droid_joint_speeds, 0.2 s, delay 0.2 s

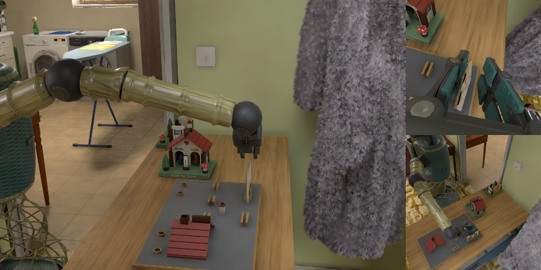R joints 119 22 18 47 23 -76 81, 1006 -285 972, 11 74 -67, 99 -14 0, 26. Torso joints 474. Camera 901 -1570 1469, -3 94 -33, 100 2 -2

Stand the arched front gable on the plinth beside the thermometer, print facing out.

[-0.09, 0.02, 0.01, 0.04, 0.01, 0.09, -0.09, 0.77, 0.000]
